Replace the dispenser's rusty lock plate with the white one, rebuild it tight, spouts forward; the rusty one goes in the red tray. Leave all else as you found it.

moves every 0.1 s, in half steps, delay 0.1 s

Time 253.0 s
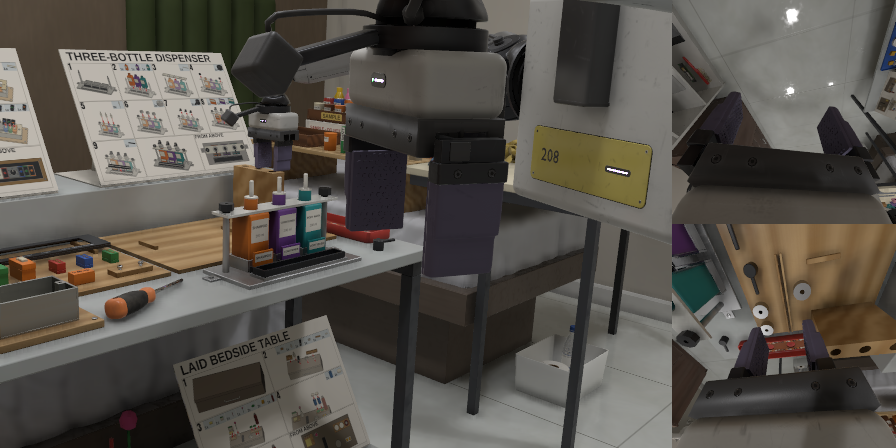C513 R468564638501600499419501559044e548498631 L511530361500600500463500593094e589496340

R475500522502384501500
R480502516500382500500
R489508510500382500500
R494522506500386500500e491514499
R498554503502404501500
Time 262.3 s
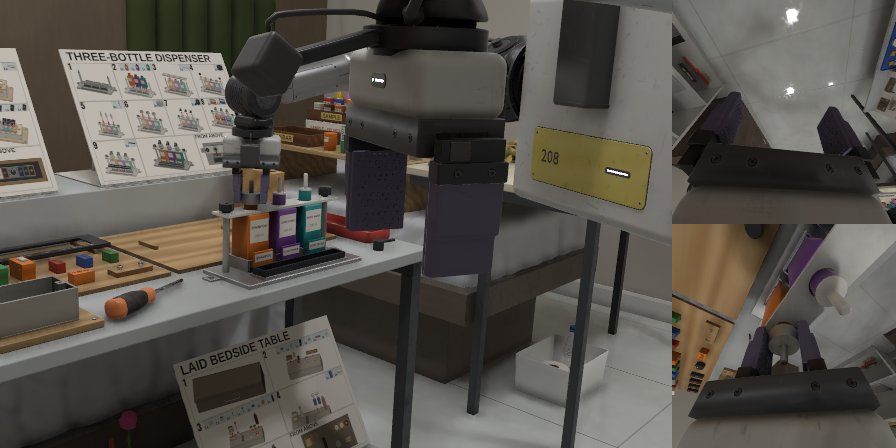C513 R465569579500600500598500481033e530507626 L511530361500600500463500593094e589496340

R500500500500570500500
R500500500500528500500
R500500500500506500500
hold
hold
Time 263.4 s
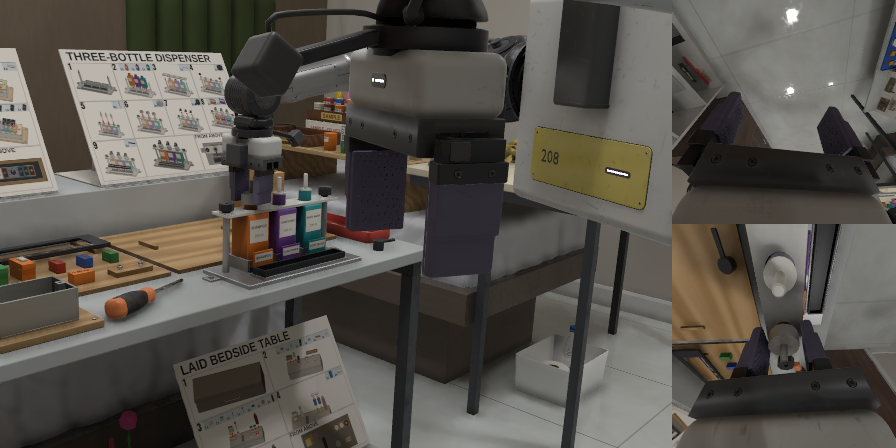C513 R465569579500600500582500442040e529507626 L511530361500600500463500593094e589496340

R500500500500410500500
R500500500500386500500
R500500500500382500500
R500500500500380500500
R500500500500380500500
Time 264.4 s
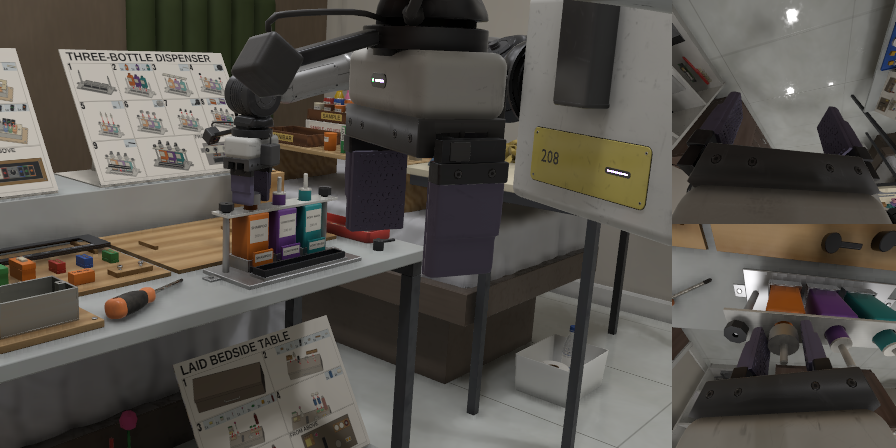C513 R465570579500600500526500597040e529507626 L511530361500600500463500593094e589496340

R500500500500382500500
R500500500500380500500
R500498500500382500500
R500498500500382500500e499506502
R500500500502380501500
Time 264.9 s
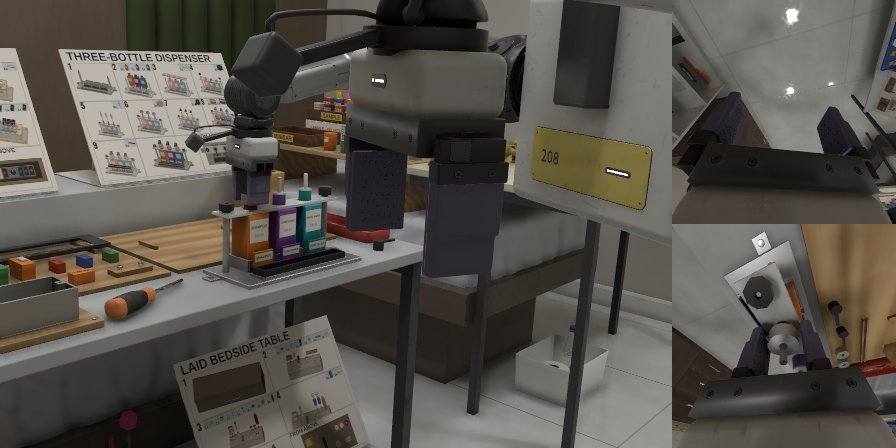C513 R465569579500600500428500569040e529507626 L511530361500600500463500593094e589496340

R498500499501380503500
R500502500500380500500
R500500500500382500500
R500500500500382500500
R500500500500382500500
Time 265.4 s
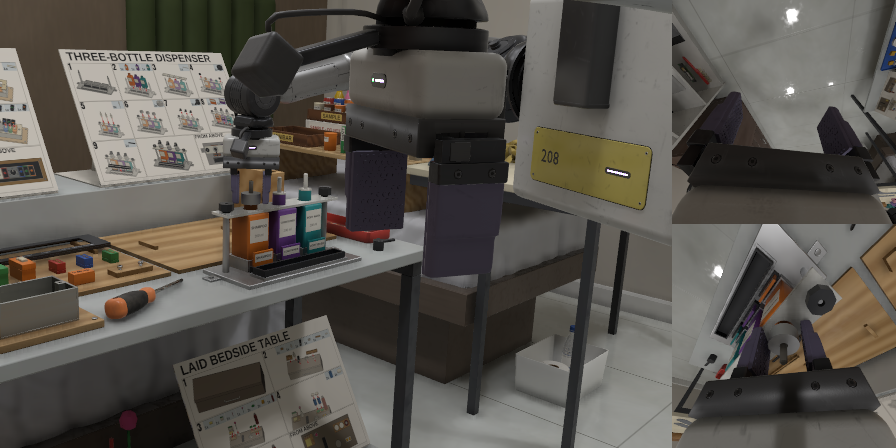C513 R465569579500600500405500470040e529507626 L511530361500600500463500593094e589496340

R500500500500388500460
R500500500500428500500
R500500500500472500500
hold
hold
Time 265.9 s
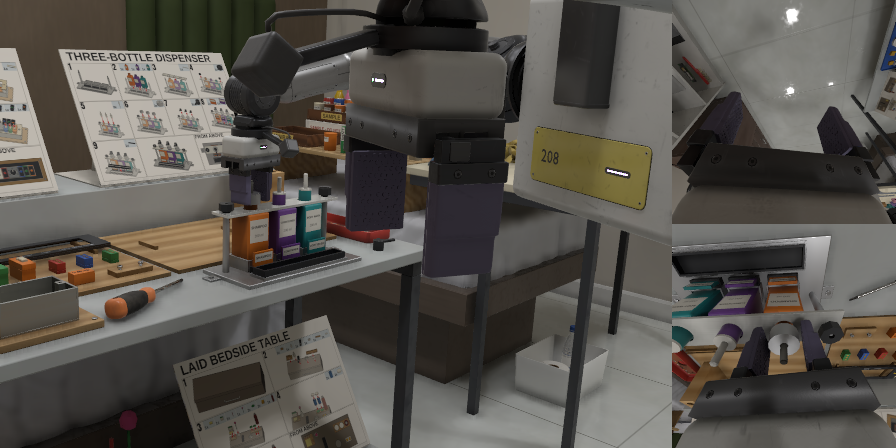C513 R465569579500600500442500418038e529507626 L511530361500600500463500593094e589496340

hold
R500500500500508500500
R500500500500548500500
R500500500500592500500
R500500500500614500500
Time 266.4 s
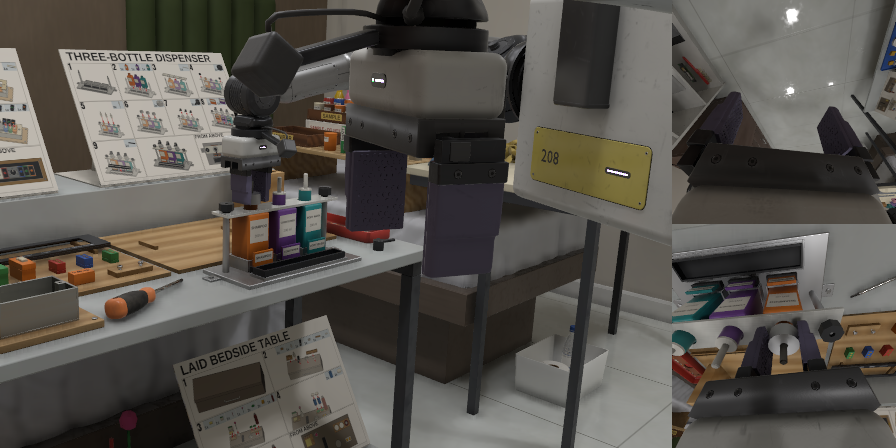C513 R465569579500600500425500434033e529507626 L511530361500600500463500593094e589496340

R500500500500618500500
R500500500500620500500
R500500500500620500500e499506502
R500500500500618500500
R500500500500618500500
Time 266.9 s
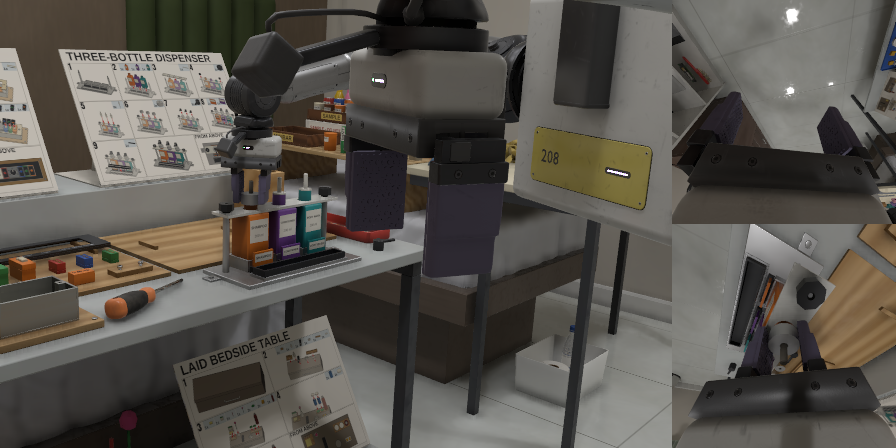C513 R465570579500600500406500533033e529507626 L511530361500600500463500593094e589496340

R500500500500620500500
R500500500500620500500
R500500500500620500500
R500500500500620500500
R500500500500620500500
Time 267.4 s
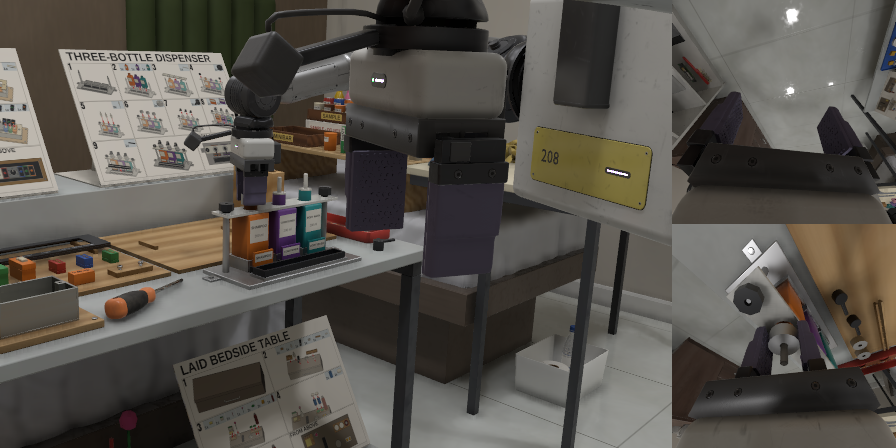C513 R465570579500600500484500599033e529507626 L511530361500600500463500593094e589496340

R500500500500618500500
R499500502500618500500
R499500502500618500500
R500500500500620500500
R500500500500620500500
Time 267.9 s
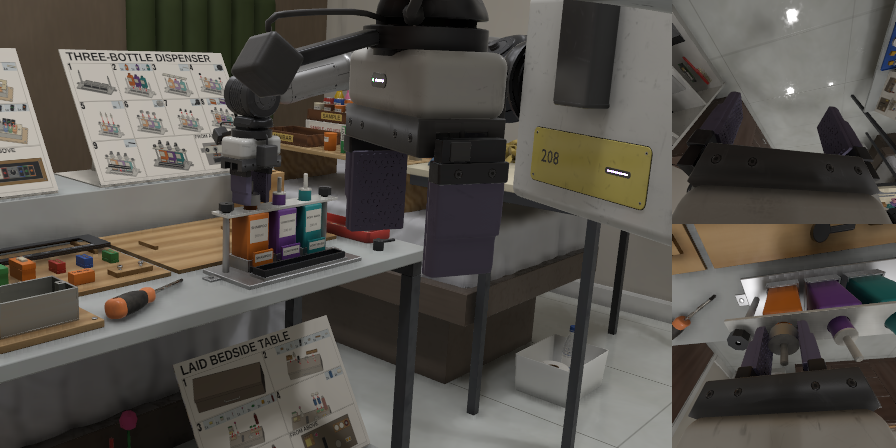C513 R465570579500600500579500562033e529507626 L511530361500600500463500593094e589496340

R500500500500620500500e499506502
R500500500500620500500
R500500500500618500500
R500500500500612500510
R500500500500572500507
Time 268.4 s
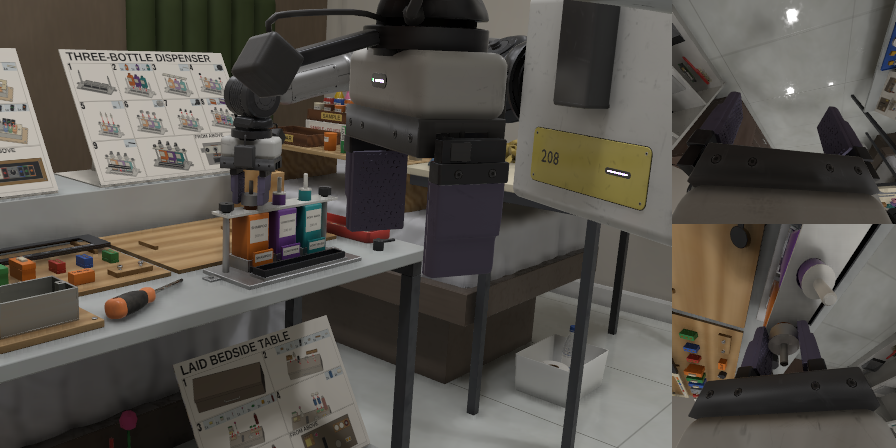C513 R465570579500600500592500461033e529507626 L511530361500600500463500593094e589496340

R500500500500528500500
hold
R500500500500492500500
R500500500500454500500
R500500500500412500500
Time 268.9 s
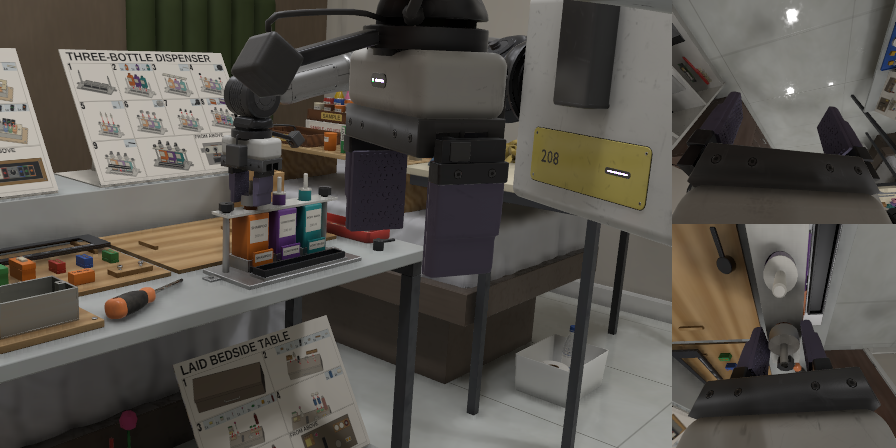C513 R465570579500600500584500446040e529507626 L511530361500600500463500593094e589496340

R500500500500388500500
R500500500500384500500
R500500500500382500500
R500500500500384500500
R500500500500384500500
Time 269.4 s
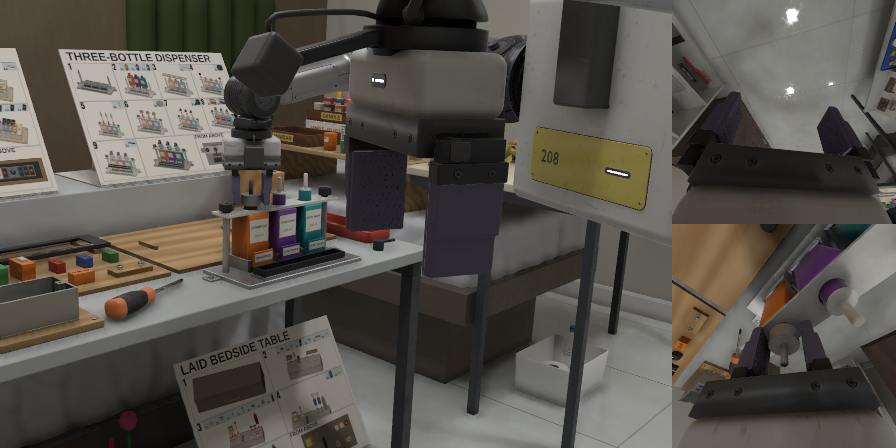C513 R465570579500600500591500542040e529507626 L511530361500600500463500593094e589496340

R500500500500384500500
R500500500500384500500
R500500500500384500500
R500500500500384500500e502504501
R500500500500384500500
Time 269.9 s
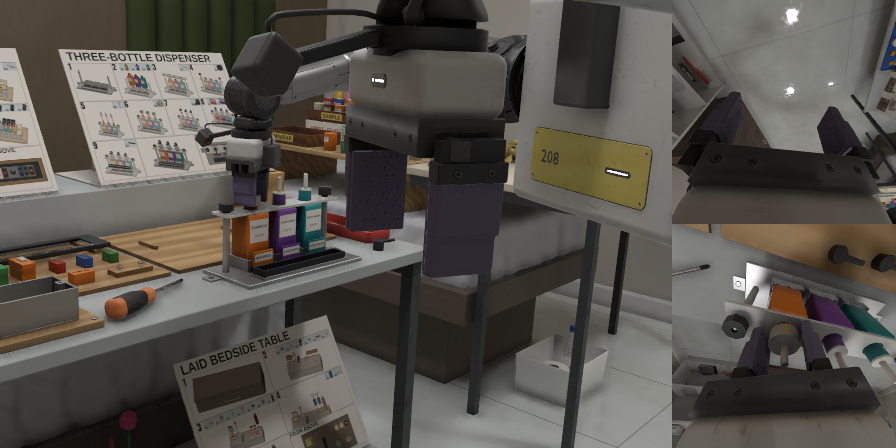C513 R465570579500600500510500600040e529507626 L511530361500600500463500593094e589496340

R500500500500382500500
R501500503500384500500
R499500502500384500500
R500500500500384500500
R500500500500382500500
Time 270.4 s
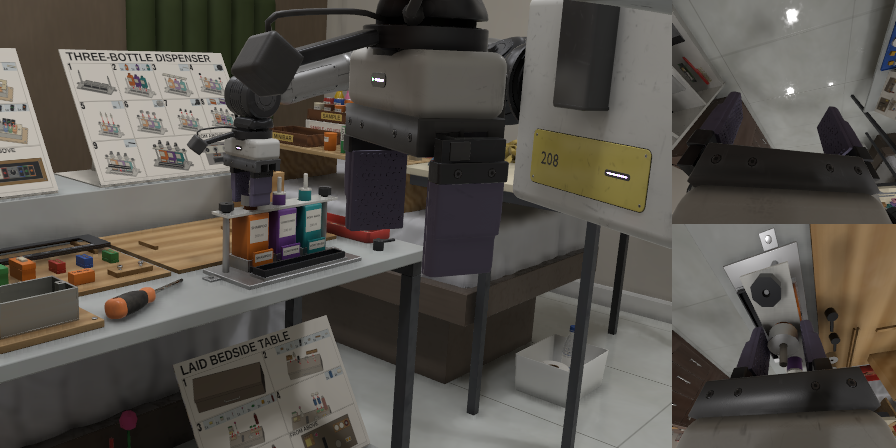C513 R465570579500600500419500558040e529507626 L511530361500600500463500593094e589496340

R500500500500384500500
R500500500500384500500
R500500500500390500460
R500500500500430500500
R500500500499472502500
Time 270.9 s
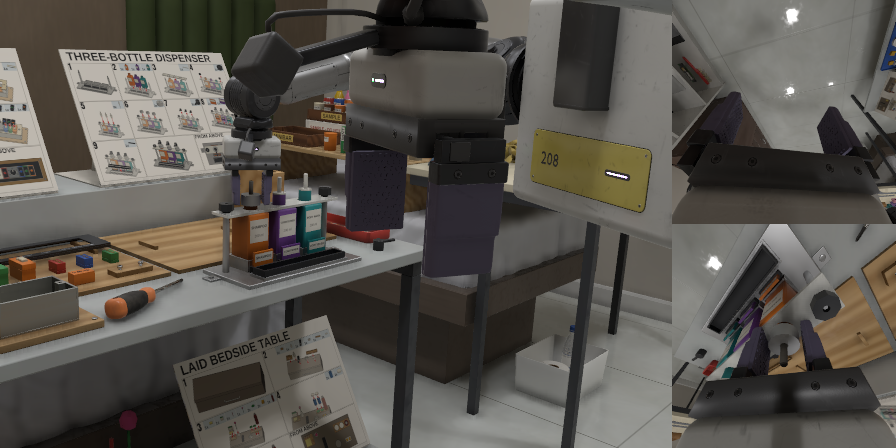C513 R465570579500600500407500463040e529507626 L511530361500600500463500593094e589496340

hold
R500500500500500500500
hold
hold
hold
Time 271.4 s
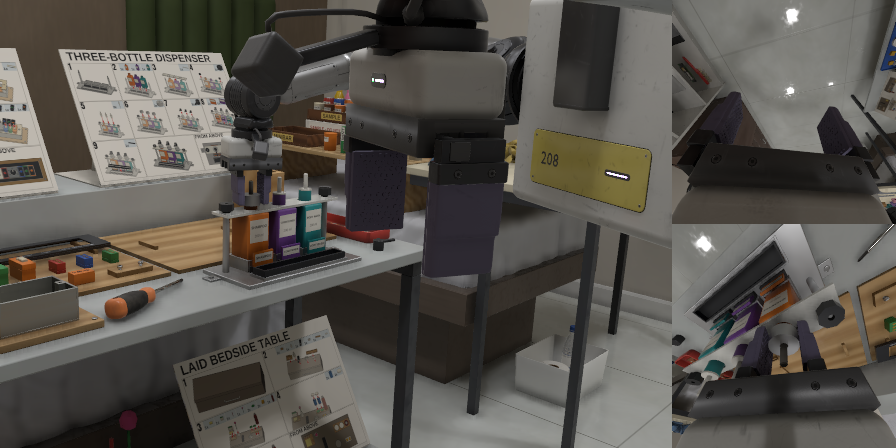C513 R465570579500600500409500458033e529507626 L511530361500600500463500593094e589496340

R500500500500550500500
R500500500500598500500
R500500500500620500500
R500500500500620500500
R500500500500622500500
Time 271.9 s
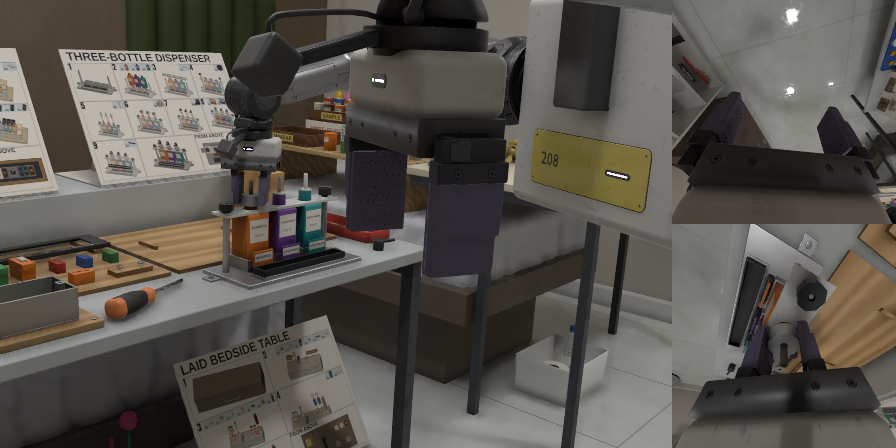C513 R465570579500600500406500533033e529506626 L511530361500600500463500593094e589496340

R500500500500622500500
R500500500500620500500
R500500500498620499500
R500500500498622499500
R500500500500622500500
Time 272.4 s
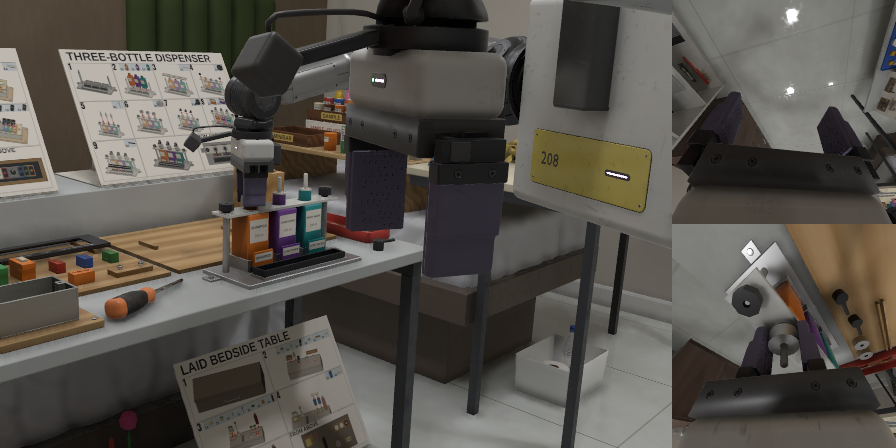C513 R465570579500600500475500597033e529506626 L511530361500600500463500593094e589496340

R500500500500620500500
R500500500500620500500
R500500500500622500500
R500500500500618500500
R500500500500596500500
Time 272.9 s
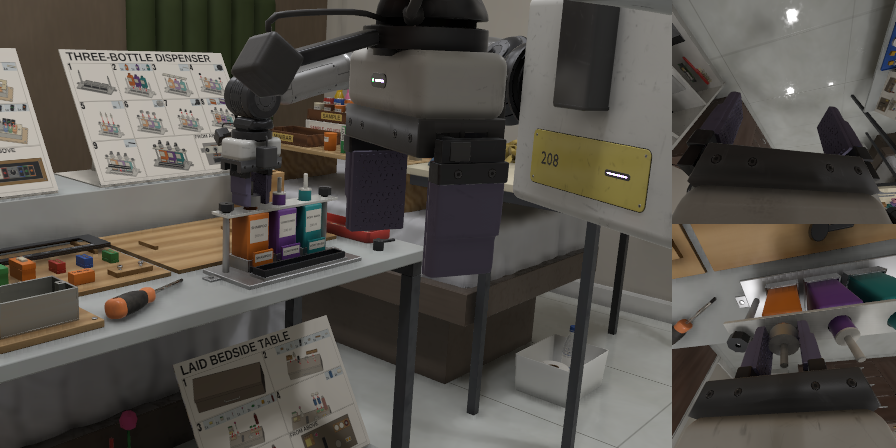C513 R465570579500600500580500561034e529506626 L511530361500600500463500593094e589496340

R499500502500574500500
R499500502500560500500
R500500500500554500500e502508504
R500500500499534502500
hold
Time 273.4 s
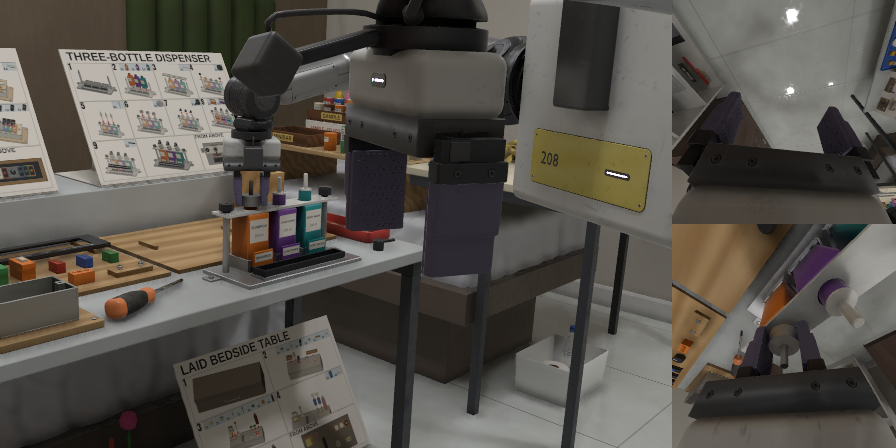C513 R465570579500600500599500515032e529507626 L511530361500600500463500593094e589496340

R500500500500504500500
hold
hold
R500500500500504500510
hold
hold
R500500500500502500500
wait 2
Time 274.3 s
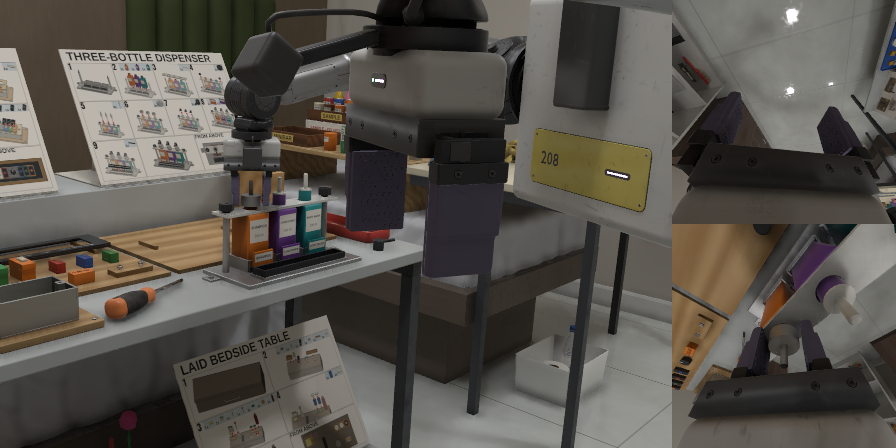C513 R465570579500600500599500513042e529507626 L511530361500600500463500593094e589496340

R500498500
R500488500
R500474500
R501446503500492500500
R504426509500480500503
R511432528500446500500
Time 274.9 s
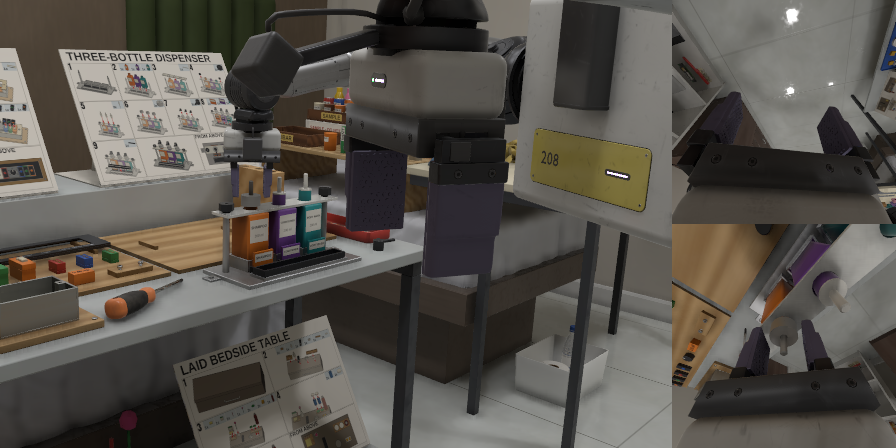C513 R465562579500600500599500517042e531505627 L511530361500600500463500593094e589496340

R519456549500414500500
R528480572500398500500
R535494588500396500503
R537502596501398498500
R537506599501398498500
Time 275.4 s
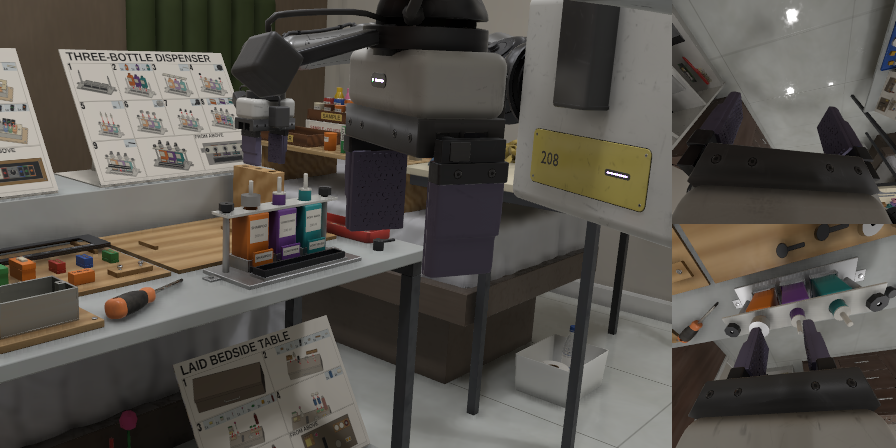C513 R471554596500600500558500582045e546493630 L511530361500600500463500593094e589496340

R536520598500398500500e556480504
R537546599500398500500e549492505
R537570596502398501500e537502504
R534590589502398501500
R530604580500396500500
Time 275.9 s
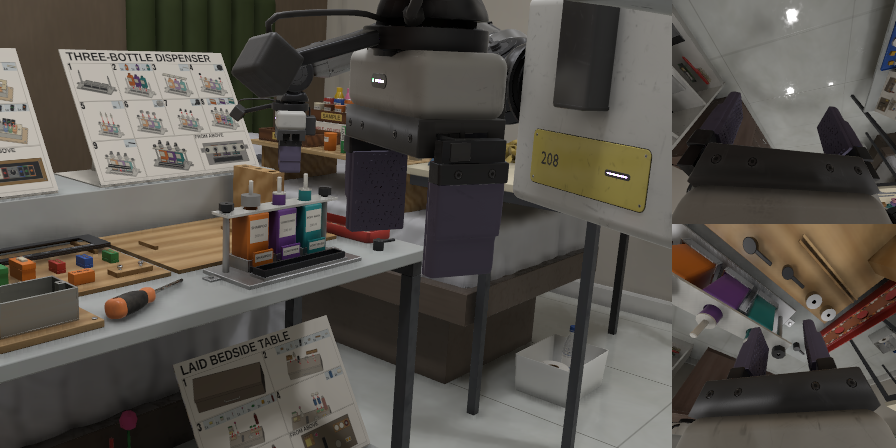C513 R481565621500600500471500596045e557492631 L511530361500600500463500593094e589496340

R522608559500410500500
R514602535502428501500
R505574515502458501500
R502544504
R500518500
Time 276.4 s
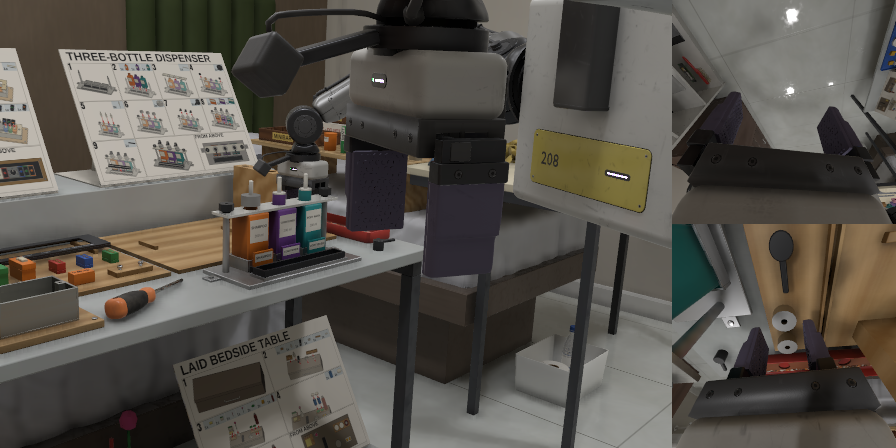C513 R485589632500600499421500561045e552497631 L511530361500600500463500593094e589496340

R500508500500500500500
hold
hold
R498500499
hold
hold
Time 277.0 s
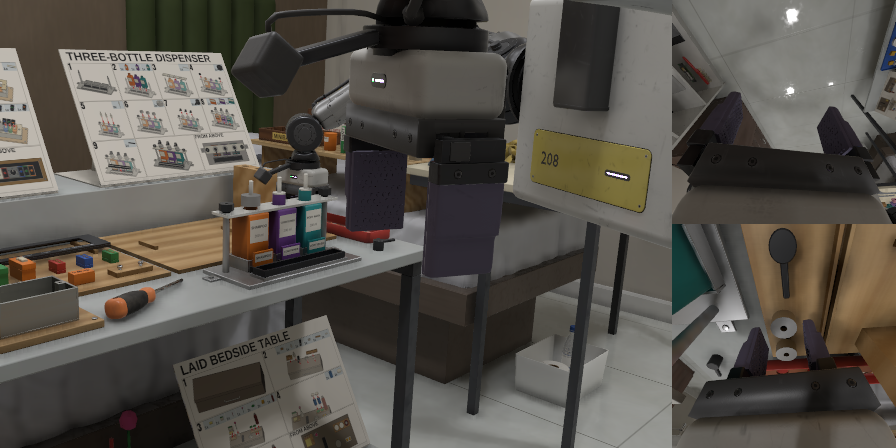C513 R485591633500600500421500561045e551497631 L511530361500600500463500593094e589496340

hold
R500506500
R500514500
R501526498
R501534498
R500532500
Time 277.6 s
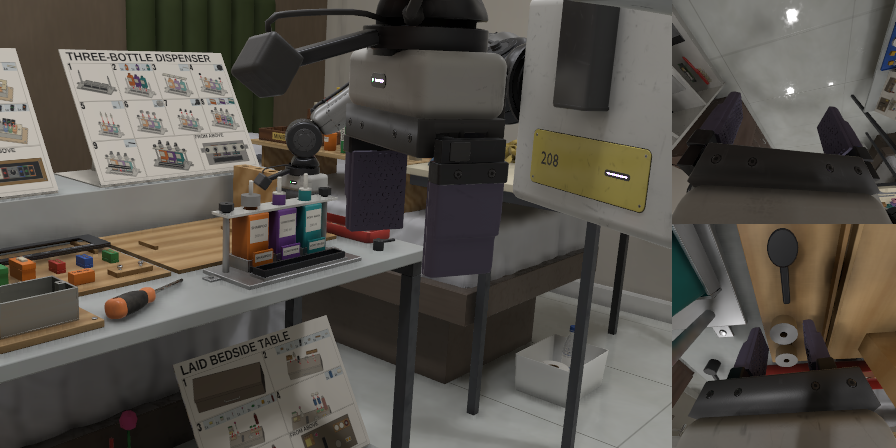C513 R485596632500600499421500561045e549499631 L511530361500600500463500593094e589496340

R499520502502500501460
R500508500502500501460
R500502500500500500460
R500500500
R500500500500498500461
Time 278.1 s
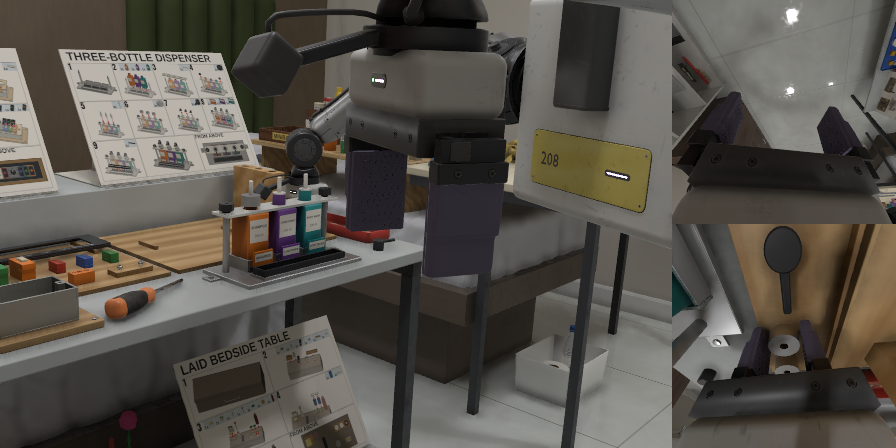C513 R485598633500600500421500561034e548500631 L511530361500600500463500593094e589496340

hold
R500500500500500500500
hold
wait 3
R500492500500482500500
R500478500500458500500
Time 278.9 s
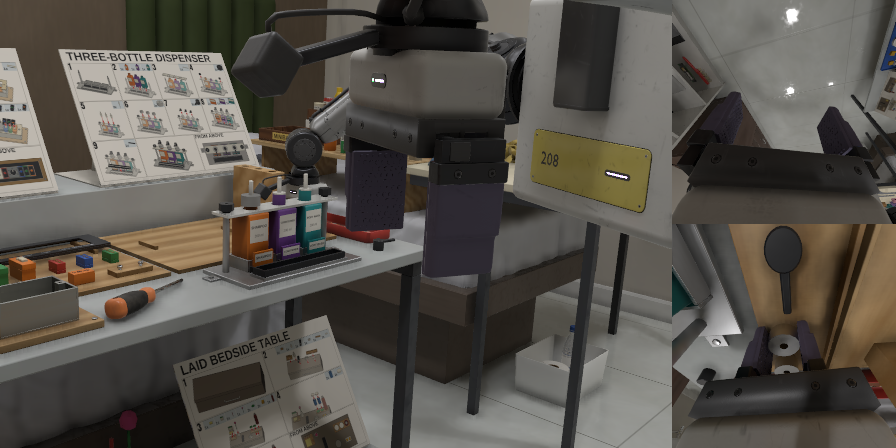C513 R485598632500600500418500557033e548500631 L511530361500600500463500593094e589496340

R499448494500430500500e528492504
R497422489500408500500
R494402472500396500500
R491394454501392498500
R485390429500392500500
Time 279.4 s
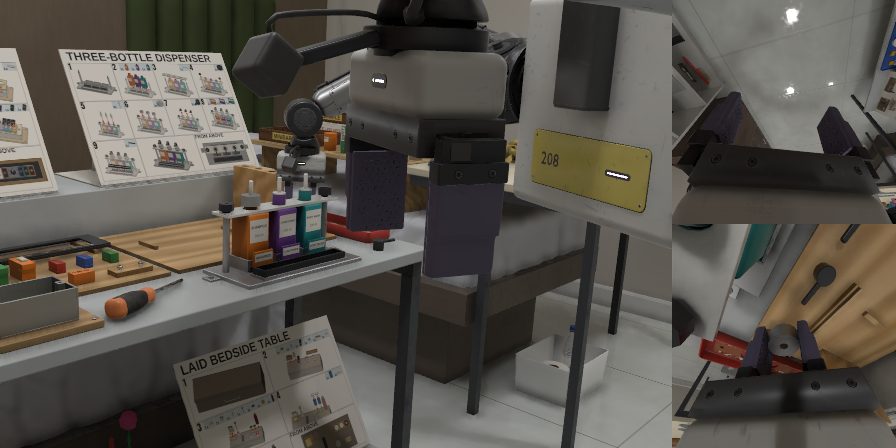C513 R484577627500600500402500480033e557495631 L511530361500600500463500593094e589496340

R480394412500392500500
R477412398500392500500e488506500
R477436394499392497500e473518502
R478466399499392497500e460522501
R481486410498392499500e456520498
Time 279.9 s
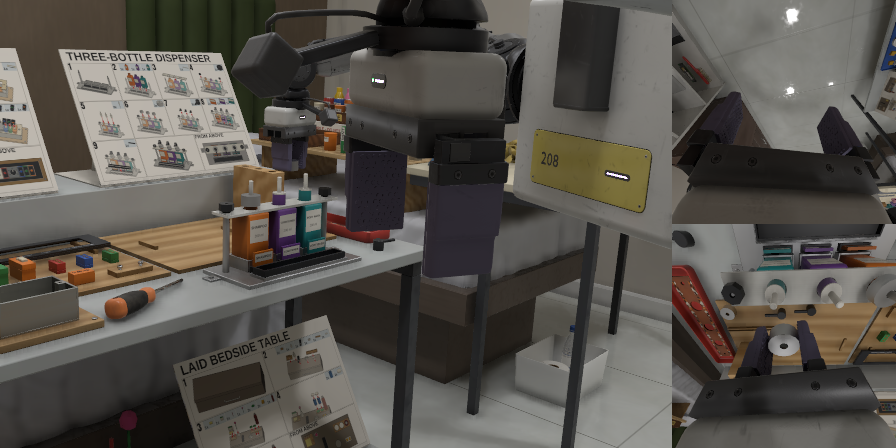C513 R478557602500600501461500408033e553496631 L511530361500600500463500593094e589496340

R484500431500394500500e457522497
R489504453500402500500
R494504472500430500500
R497504489498460499500
R499504497
